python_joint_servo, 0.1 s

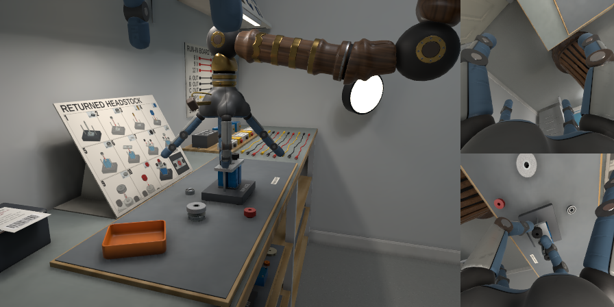R joints 5 2 8 99 0 -100 63, 541 -342 124, 0 1 -100, 25 -97 0, 28, tips 0 -24 178, 146 0 158, 0 24 178, -143 0 160. L joints -66 62 96 120 -63 -99 37, 558 205 368, 0 0 -100, 0 -100 0, 195, tips 0 110 179, 110 0 179, 0 -110 179, -110 0 179. Torso joints 681. Base. Camera 412 435 322, 14 -96 -23, -99 -15 0
right.servo_j([0.085, 0.029, 0.136, 1.727, 0.001, -1.753, 1.099])
right.gripper.move(0.028)
right.move_thumb(0.000, -0.024, 0.178)
right.move_index(0.146, 0.000, 0.158)
right.move_middle(0.000, 0.024, 0.178)
right.move_ring(-0.143, 0.000, 0.160)
left.servo_j([-1.147, 1.085, 1.670, 2.091, -1.099, -1.727, 0.640])
left.gripper.move(0.195)
left.move_thumb(0.000, 0.110, 0.179)
left.move_index(0.110, 0.000, 0.179)
left.move_middle(0.000, -0.110, 0.179)
left.move_ring(-0.110, 0.000, 0.179)
torso.move(0.681)
base.move(0.000, 0.000, 0.000)

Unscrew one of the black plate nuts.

right.servo_j([0.086, 0.027, 0.137, 1.729, 0.003, -1.751, 1.102])
right.move_thumb(0.000, -0.023, 0.178)
right.move_middle(0.000, 0.023, 0.178)
right.move_ring(-0.147, 0.000, 0.157)
